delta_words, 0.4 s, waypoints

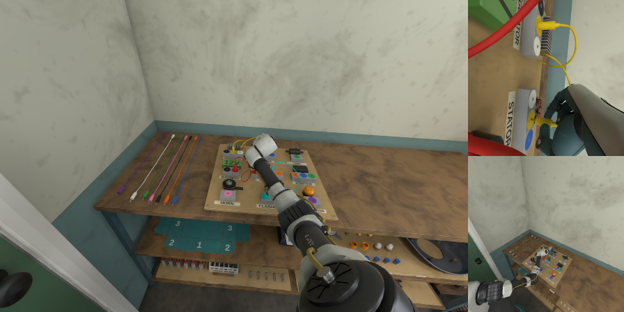R 188 515 755, 59 66 46, -59 -4 81, 2, tips 18 34 106, 18 56 108, 7 45 63, -10 43 56, -22 42 51. Base. Head -41 34. Camera 561, 2 60 80, 100 -4 0

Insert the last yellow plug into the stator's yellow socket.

R left 1 down 3 near 1 tipaway 0 close 2t502513493i503485491m500499501r500500500l500500500 B500500500
